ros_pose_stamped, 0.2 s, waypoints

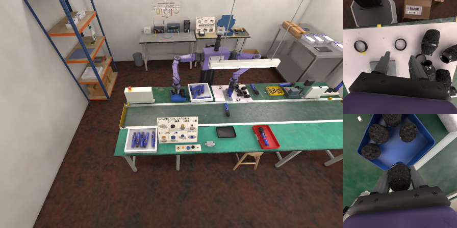R 460 -570 136, 0 0 -100, 64 77 0, 52. L 336 220 82, -20 6 -98, 30 95 0, 51. Base. Camera 1939 -712 1481, -63 3 -77, 7 100 -2
right_pose: {position: {x: 0.4603, y: -0.5702, z: 0.1360}, orientation: {x: 0.342, y: 0.940, z: 0.001, w: 0.002}}
right_gripper: {position: 0.0525}
left_pose: {position: {x: 0.3358, y: 0.2205, z: 0.0823}, orientation: {x: -0.152, y: -0.983, z: -0.017, w: 0.105}}
left_gripper: {position: 0.0515}
base: {forward: 0.0000, left: 0.0000, turn_left: 0.000}

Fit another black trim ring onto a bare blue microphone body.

right_pose: {position: {x: 0.4432, y: -0.4931, z: 0.1358}, orientation: {x: 0.342, y: 0.940, z: 0.001, w: 0.002}}
right_gripper: {position: 0.0427}
left_pose: {position: {x: 0.3138, y: 0.2272, z: 0.0412}, orientation: {x: -0.152, y: -0.983, z: -0.016, w: 0.104}}
